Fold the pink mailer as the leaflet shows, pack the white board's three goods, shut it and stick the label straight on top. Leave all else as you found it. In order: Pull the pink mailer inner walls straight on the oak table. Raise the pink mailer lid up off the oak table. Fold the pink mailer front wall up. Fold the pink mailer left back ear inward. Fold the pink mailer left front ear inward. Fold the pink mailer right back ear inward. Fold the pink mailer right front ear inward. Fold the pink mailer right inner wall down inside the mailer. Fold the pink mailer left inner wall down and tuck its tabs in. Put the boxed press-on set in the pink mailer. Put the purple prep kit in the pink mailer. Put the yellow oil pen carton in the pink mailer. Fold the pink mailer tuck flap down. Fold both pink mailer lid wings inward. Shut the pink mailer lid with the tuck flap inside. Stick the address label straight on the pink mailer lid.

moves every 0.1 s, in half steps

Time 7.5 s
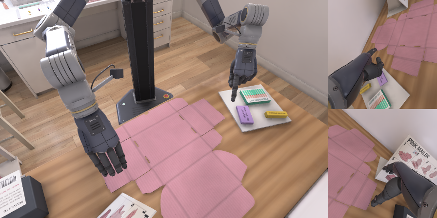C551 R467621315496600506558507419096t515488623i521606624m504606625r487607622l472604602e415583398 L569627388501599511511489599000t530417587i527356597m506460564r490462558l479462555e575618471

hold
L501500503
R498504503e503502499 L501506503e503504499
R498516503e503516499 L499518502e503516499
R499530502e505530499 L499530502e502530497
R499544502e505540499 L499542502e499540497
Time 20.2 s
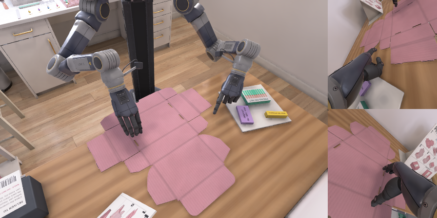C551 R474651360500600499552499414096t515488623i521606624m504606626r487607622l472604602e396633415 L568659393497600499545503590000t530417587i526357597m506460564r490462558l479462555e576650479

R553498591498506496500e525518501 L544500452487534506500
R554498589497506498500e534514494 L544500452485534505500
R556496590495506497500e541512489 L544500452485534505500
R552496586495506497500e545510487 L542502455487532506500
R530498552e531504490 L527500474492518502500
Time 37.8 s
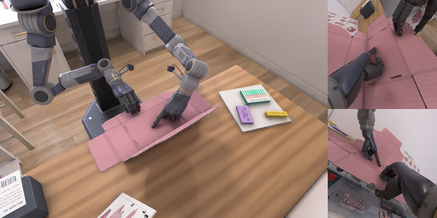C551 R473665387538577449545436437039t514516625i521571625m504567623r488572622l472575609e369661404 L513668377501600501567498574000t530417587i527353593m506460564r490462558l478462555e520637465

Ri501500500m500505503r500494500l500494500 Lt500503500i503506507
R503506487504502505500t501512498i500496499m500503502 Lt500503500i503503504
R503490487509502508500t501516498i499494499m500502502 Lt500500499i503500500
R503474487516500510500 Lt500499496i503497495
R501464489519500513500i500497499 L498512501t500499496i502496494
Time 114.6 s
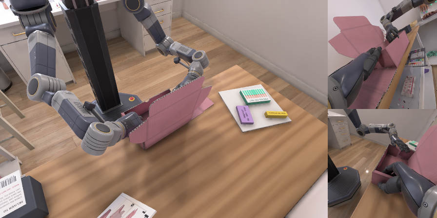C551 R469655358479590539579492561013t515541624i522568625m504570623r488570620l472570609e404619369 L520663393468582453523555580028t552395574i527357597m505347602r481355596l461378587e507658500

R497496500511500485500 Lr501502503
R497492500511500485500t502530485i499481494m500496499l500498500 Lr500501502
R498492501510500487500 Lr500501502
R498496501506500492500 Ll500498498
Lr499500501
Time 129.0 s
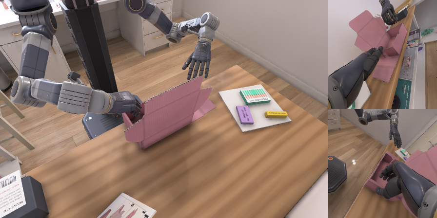C551 R469636358497599515579493561031t516524624i521570626m504570625r487570622l472572609e391619366 L538644421492596474527528592030t557397575i527357597m505347602r482355597l460377585e520645513

Lt505570542i496526521m499530519r503517515l504505506
Lt465587541i496525517m499539517r504526517l508511512
Lt445575524i497519510m500528510r503527515l510516514
Lm500516503r502520509
Lt478522497
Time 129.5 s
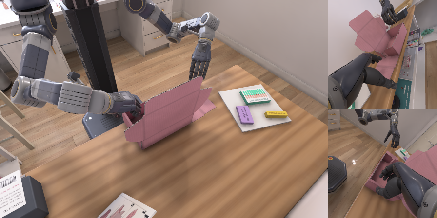C551 R469636358497599515579493561031t516524624i521570626m504570625r487570622l472572609e391619366 L538644421492596474527528592096t527504626i521392623m504391625r487389621l471393601e520645513

Lt489509498
Lt507492500i502491496m500511501r500506501l501505503
Lt508483502i502493497m500516501r500515503l499508504
Lt506474504i503494497m499516501r498516503l497513506
Lt501469503i502493496m499516499r496517502l497514505
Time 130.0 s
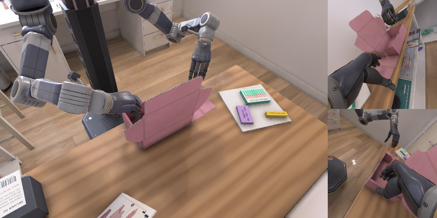C551 R469636358497599515579493561031t516524624i521570626m504570625r487570622l472572609e391619366 L538644421492596474527528592082t527495627i523387621m504408626r487406624l470408608e520645513

Lt501461498i502492495m500516498r498516500l498515504
Lt502461491i501490494m501515497r500516499l499515503
Lt502462486i501489493m501515496r502516498l501515502
Lt502469482i501489492m501514495r502515497l503514500
Lt501477481i501491492m501514494r502515496l504513499
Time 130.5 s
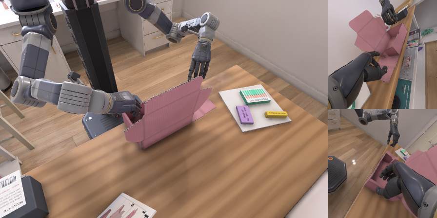C551 R469636358497599515579493561031t516524624i521570626m504570625r487570622l472572609e391619366 L538644421492596474527528592019t529437615i525371611m504433621r486432623l470433613e520645513

Lt501484482i501491492m501513493r502514495l505513498
Lt500489482i501490490m500512492r502514494l505513497
Lt500492485i501491491m500512492r502513493l505512496
Lm500511491r502513492l505512495
R502498506500508500500 L500500500502502499500t503499496m500510491r501512492l504511495
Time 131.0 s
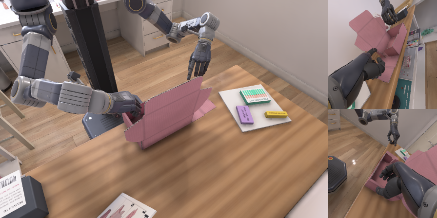C551 R469636358497599515579493561031t516524624i521570626m504570625r487570622l472572609e391619366 L538644421492596474527528592000t530417589i527357598m505453608r489454613l479453608e520645513

R509498516497530503500 L502502499t504500498m500509490r501511491l503510495
R513496525495546504500 L504502499504502499500t505500499m500508490r501510490l505506496
R516496528495552504500e473518505 L504504499506502498500t505500499m501508490r502510490l506504496
R518496527495554504500 L506504498506502498500t504500499m501507489r501509489l506504496
R518496527495554504500 L506504498503504497500t502501500m500506489r501508489l505504496
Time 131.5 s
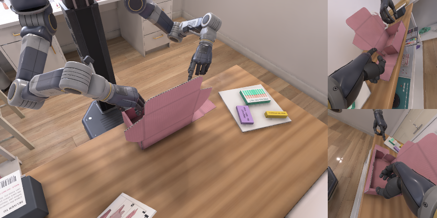C551 R472635363499599513596498529031t516524624i521570626m504570625r487570622l472572609e385624367 L539645420493597477529524593000t537416586i527357597m505466594r491470599l478462603e522643512

R516496528495554504500 L506504498503504497500t495501501m500505489r501506489l505503496
R517496530494554505500 L506504498504502499500t492500501m500502491r501503491l504501497
R519496529494552505500 L504504499506502498500m500500493r500501493l504501497
R519496529495552504500 L504504499506502498500m500499495r500500494l504501497
R516496528495554504500e530482496 L506504498504502499500m500498496r500500495l504501497
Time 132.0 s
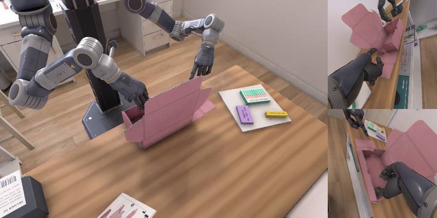C551 R478634372499600507596502474031t516524624i521570626m504570625r487570622l472572609e387624367 L541647420494598482532519593000t530417587i527357597m505470578r492476583l482468597e525640510

R517496530495554504500e540476495 L506504498504502499500m500498496r500499495l504500497
R519496529495554504500e551474499 L504504499506504498500m500498496r500499495l504500497
R519496529495554504500 L504504499m500498496r500499495l504500497
R515496524495544504500 L504504499503502497500m500497496r500499496l504500496
R506498513497522503500 Lm500497497r499498496l504500496
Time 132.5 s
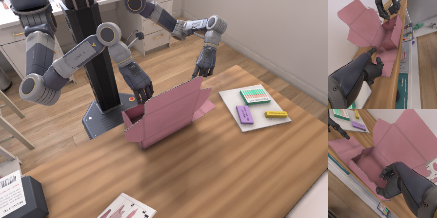C551 R484634379498600503573503431031t516524624i521570626m504570625r487570622l472572609e401618368 L543649419495599487535514593000t530417587i527357597m505467571r492475575l483469593e527638509

R500498503 Lm500497497r499498496l504501496
L497496500m500497497r499498496l504501496
R497500500500500500500 Lm500497497r500498496l504501496
R497512500 Lm500497497r500498496l504500496
R498540501501500502500 Lm500497497r500498496l504500496
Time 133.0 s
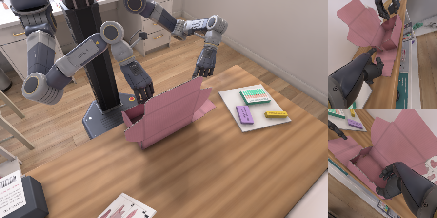C551 R484635379498600503571503429031t516524624i521570626m504570625r487570622l472572609e402618368 L544648419495599487535514593000t530417587i527357597m505462566r492471568l484471588e527638508

R498560501 Lr499497497l503500496
R497558500e482530507 Lr499497497l503500496
R496548501e481524505 Lr499497497l503500496
R495546504502500499500e484526509 Lr500497497l503501495
R497538503 Lr500497497l503501495
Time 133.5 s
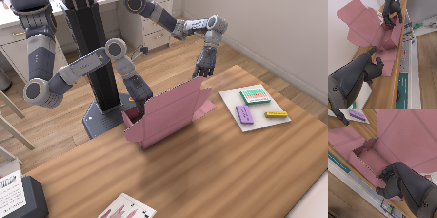C551 R484650379497600504571505429030t516524624i521570626m504570625r487570622l472572609e398626370 L544648419495599487535514593000t530417587i527357597m505460564r491466562l485471583e527638508

R497520500 Lr499497497l502500495
R497504500 Ll502500496
Lr499499499l501500496
Ll501500495
hold
Lr500500501l501500496
R497498500 Ll501500496
Ll500500496
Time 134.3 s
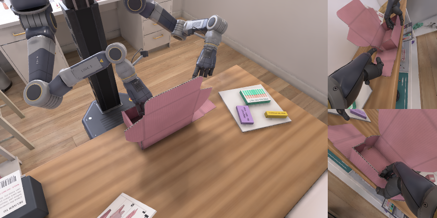C551 R484652379497600504571505429030t516524624i521570626m504570625r487570622l472572609e397628371 L544649419495599487535514593000t530417587i527357597m505460564r490462558l483472573e527638508

Ll500500496
Ll501499496
Ll501499496
Rt499502500i500496500m500498500r500497500l500497500 Ll501499496
Rt499504500i500494500m500495500r500495500l500495500 Ll500499496
Rt500504500i500494500r500495500l500495500 Ll500499497
Rt500504500i500494500m500495500r500494500l500495500 Ll500498497
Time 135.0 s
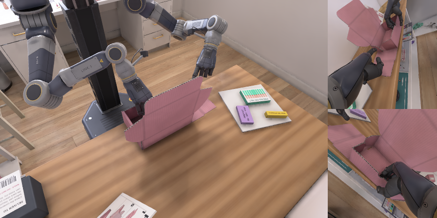C551 R484652379497600504571505429021t515528624i521564626m504565625r487565622l472567609e397628371 L544649419495599487535514593000t530417587i527357597m505460564r490462559l482471566e527638508

Rt500504500i500494500m500495500r500495500l500495500 Ll500498497
Rt500504500i500493499m500495500r500494500l500495500 Ll500498497
Rt500504500i500493499m500495500r500494500l501495500 Ll500498497
Rt500504500i500494500m500495500r500494500l501495500 Ll500498497
Rt500504500m500495500r500494500l500495500 Ll500498497
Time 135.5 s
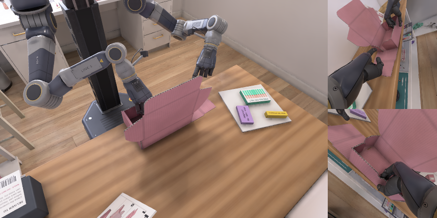C551 R484652379497600504571505429007t515534624i522554626m504557625r487555622l473559609e397628371 L544649419495599487535514593000t530417587i527357597m505460564r490462559l481468561e527638508

Rt500504500i499501500m500495500r500495500l500496500 Ll500498497
Rt500504500m500495500l500496500 Ll500498497
Rt500503499i500497499m500499499r500495500l500494500 Ll500498497
Rt502516494i499488496m500497498 Ll500498497
Rt503528486i499481492m500494496l500496500 Ll500498497
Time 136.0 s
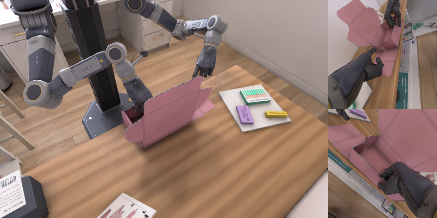C551 R484652379497600504571505429000t516539623i520553625m504552624r487548622l472551609e397628371 L544649419495599487535514593000t530417587i527357597m505460564r490462559l479464556e527638508

Rt504533482i498479490m500493496 Ll500498498
Rr501497498 Ll500498499
Ri501478490m501493497r501495497
Rt503530484r501494497
Rr501495498
hold
Rt501531483r501498499
hold
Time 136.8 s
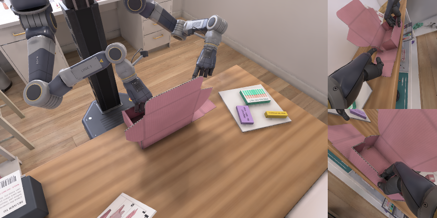C551 R484652379498600504571504429000t517540623i522553626m505550624r488547622l472550609e397628371 L544649419495599487535514593000t530417587i527357597m505460564r490462559l479462555e527638508

hold
R489496496509496508500i497478489r501496498
R482496491519494513500
R486504493515496508500
R493512498505498503500
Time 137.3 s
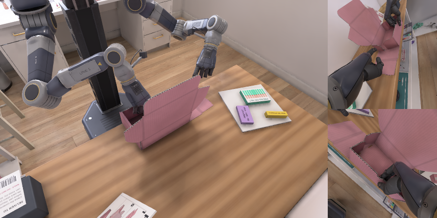C551 R481652378491599513572515432000t517540623i521553626m505550624r488547621l472550609e396627370 L544649419495599487535514593000t530417587i527357597m505460564r490462559l479462555e527638508

R497510500
hold
hold
hold
L500488453522498492500
Rt500531483i498478489r500497499 L501480411542496485500
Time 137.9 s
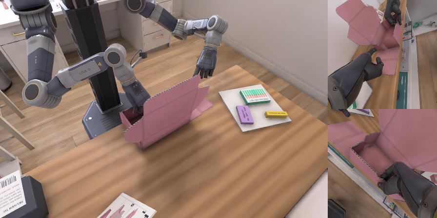C551 R481652378491599512572515433000t517540623i521553626m505550624r488546621l472550609e396627370 L544648416497600493535507593000t530417587i527357597m505460564r490462559l479462555e530634504

L497500419538498486500
R496508501 L495530454522498489500
Rt500532483r501500500 L489544481509498495500e497504484
L475544495502496499500e491520505
L459532498
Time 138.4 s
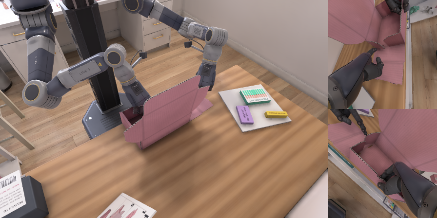C551 R482653378492599512572515433000t517539623i521552625m505550623r488547621l472550609e396627370 L542655405504599513532486594000t530417587i527357597m505460564r490462559l479462555e535627491

Rr500498499 L446518495499494498500
L443510485500494500500
L447508474500496500500
L454506461
L464502452i500500499
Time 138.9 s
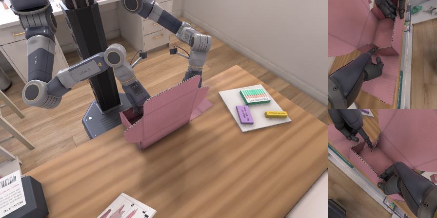C551 R482653378492599513572515432000t517539623i521552625m505550623r488546621l472550609e396627370 L528659399504599513528486595000t530417587i527357597m505460564r490462559l479462555e532631488

L479500450
L490500454i500499498e502482459
Rt499532483m500495497 L498498463i500497497
L501496483i500499500
L506492526500502500500i500501502
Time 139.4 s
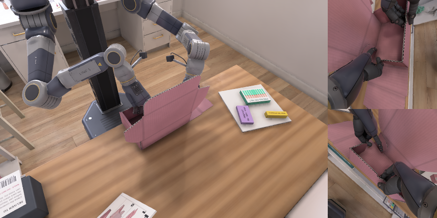C551 R482653378492599513572515432000t517539623i521552625m504550623r488546621l472550609e396627370 L526659388504599514529486595000t530417587i527356596m505460564r490462559l479462555e532628479

L516486565500508500500i500502503
L537474578498520501500t500500498
L556468576498526501500t500500499i499500500
L550474581494516502500t500500501i500499499e506498563
L530482592490500503500
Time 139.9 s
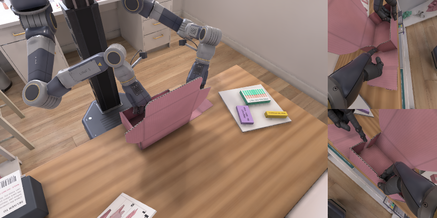C551 R482653378492599513572515432000t517539623i521552625m504550623r488546621l472550609e396628370 L535653406505599511542488590000t530417586i526357598m505460564r490462559l479462555e534629494

Rt498532484 L513490602487486506500
L503494597484480509500i500499498
L499496561490486506500
L498498520498494501500i500498497
Li501496495
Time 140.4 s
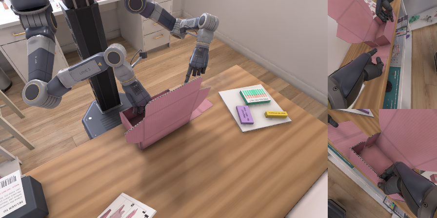C551 R481653378492599513572515432000t516539624i521552625m504550623r488546621l472550609e396628370 L538651427500600499532500595000t530417588i527358599m505460564r490462559l479462555e526638513

L497500497
L497500500500500500500
Li499500500
R496500501 L495510522496498501500i500501501
R496488501 L489530559487496503500i500501501e440546553
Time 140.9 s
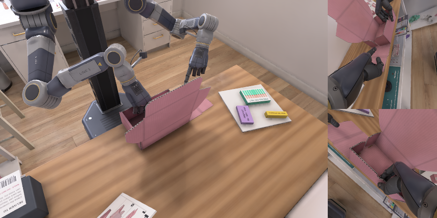C551 R481652378491599513572515432000t516539624i521552626m504550623r488547621l472550609e396627370 L538653429500600499531501595000t530417588i527354595m505460564r490462559l479462555e524640514

R497476503 L486544577481496505500i500502502
R498468504 L488550570481496505500
R498468501 L496556545484498506500
R499470498e506476492 L505562519488500505500
R499478498t498530484i497477488r501496498 L510550499494500502500
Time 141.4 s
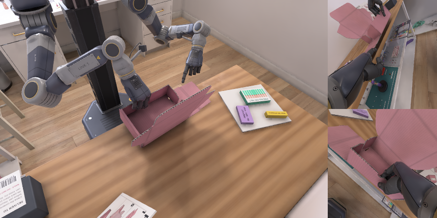C551 R481646379491599513572515433000t516540623i521552626m504551624r487548622l472550609e398623369 L536666442495598483528518594000t530417588i527356597m505460564r490462559l479462555e501655524

R497490500 L509522489
R497496500 L509502479
L513496468
L517496462
L518494459497500500500
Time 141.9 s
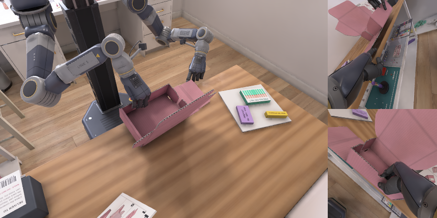C551 R481644378491599513572515433000t516540623i522552626m504551624r487548622l472550609e398622368 L540670435494598482528519594000t530417588i527356597m505460564r490462559l479462555e506654520

L516486466493502501500
L509472477487506503500
R497510503 L504470483485508504500e519490495
R498528501501498502500 L500480487487508503500i499500500e515492496
R499544498505498503500 L497488487490508503500
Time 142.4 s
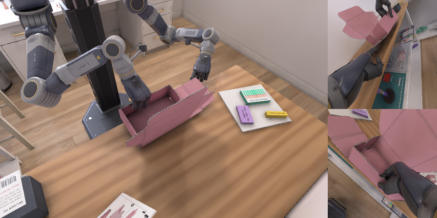C551 R481646378491599513572516433000t516540623i522553626m504550624r488547622l472550609e398623369 L543665428490596473533529590000t530417588i527357597m505460564r490462559l479462555e512651517

R499548498 L497490487490508503500i499500500
R497536500503500503500 L494482484493510504500
R497518500 L491468476497514503500i500498498
Rm500496498r500499499 L487460472500518500500i501497496
L487460469502520499500i502495494
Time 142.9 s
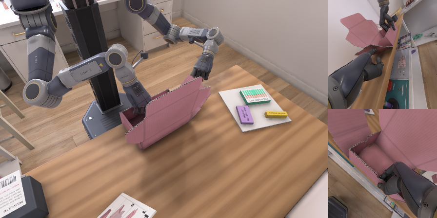C551 R482653378489598515572518433000t516539624i522552625m504549623r488546621l472550609e397627370 L541659423484594470542534584000t530417588i526358598m505460564r490462559l479462555e518647513

R497510503 L486462468503520497500i503495493
L483462467503520497500
L482462466505520496500i502498497
L482464466506522495500i500500501
L485472473505518496500i498503504
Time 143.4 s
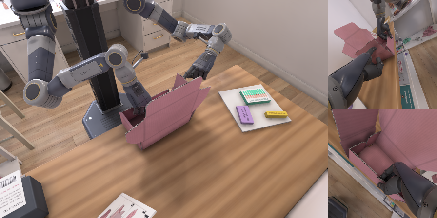C551 R482653378489598515572518433000t516539624i522552625m504549623r488546620l472550609e397627370 L537648414482596477560529575000t530417588i529354593m505460564r490462559l479462555e529637503

L491486486i496506507
Li496506506e506492500
Li497505505
Li500501501
Li503496495
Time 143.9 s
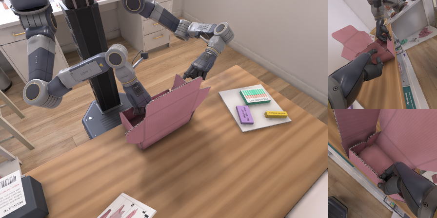C551 R482653378489598515572518433000t516539624i522552625m504549623r488546620l472550609e397627370 L536647412482596479562528573000t530417588i524362602m505460564r490462559l479462555e531634501

Ri497477488 L497500500502500499500t499509511i503505505m500502510r500503509l501503506
Lt491549534i497560524m499485548r499489546l501499534
Lt489567534i495575523m499455559r497453560l496471552
Lt489558521i495565507l490450543
Lt492534505i498533495m499475514l493456519
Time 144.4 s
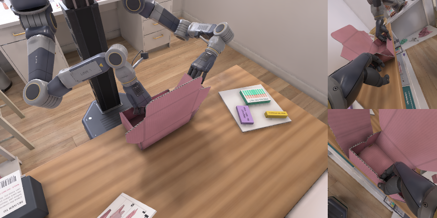C551 R482653378489598515572518433000t516539624i521552625m504549623r488546620l472550609e397627370 L536647412482596479562527573033t520477624i521432624m504425623r488427620l472438608e531634501

Li500495500m500489502r500488502l501479502
Li501478504m500493501l501491499
Lt499502500i501477503l501495499
Li500487501m500496500
Rt497532483i498476487m501497499 Li500495500
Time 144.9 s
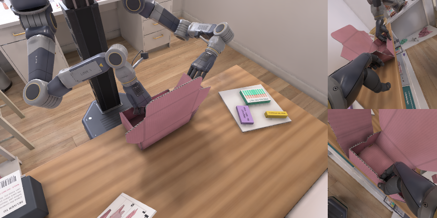C551 R482653378489598515572518433000t516539624i521552625m504549623r488546620l472550609e397627370 L536647412482596479562527573060t515491624i521417625m504413626r488415622l472413609e531634501

Lm500499500
R496510501r501500500 Lm500501500
hold
Lm500502499
hold
L497498500m500502500
L491490492500502500500
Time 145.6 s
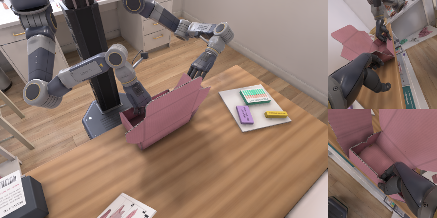C551 R482653378489598515572518433000t515539623i520552625m505550623r488547621l472550609e397627370 L536647412482596479562527573061t515491624i521416625m504415625r488415622l472413609e531634501

Rm500497499r499500500 L482478481502504499500
L475472477503506497500
L475472477503506497500
L475472477503506497500
L474472475502508496500m499499500
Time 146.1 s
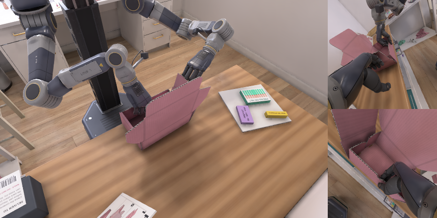C551 R482653378489598515572518433000t515539623i520552625m504550623r487547621l472550609e397627370 L531640407483597482567525570060t515491624i521416625m504416625r488415622l472413609e534630495

L472476473503508495500
L472478473505510496500
L471480475505512496500
L471480472503512495500e510468465
L470486470503512497500m501499500
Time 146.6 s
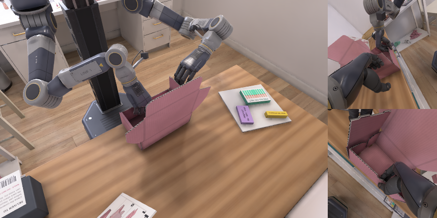C551 R482653378489598515572518433000t515539623i520552625m504550623r487547621l472550609e397627370 L524634400486598487574519564060t515491624i521416625m503416625r488415622l472413609e536623486

L471496472498512501500
L471506472495510507500
L471512475492508512500
L472520479489504515500m500497500
L475526482487502516500m500497500
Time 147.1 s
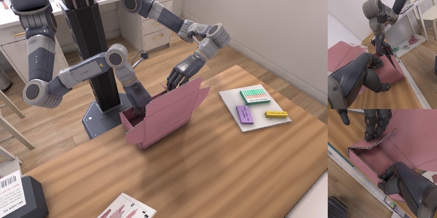C551 R482653378489598515572518433000t515539623i520552625m504550623r487547621l472550609e397627370 L516636393477596484577528557058t515491624i521419625m504416625r488415622l472413609e534626480

L476532484486500517500i500496500
L481536487487500516500i500496500
L488526492491500511500i500496500
Li500499500
Li500501500
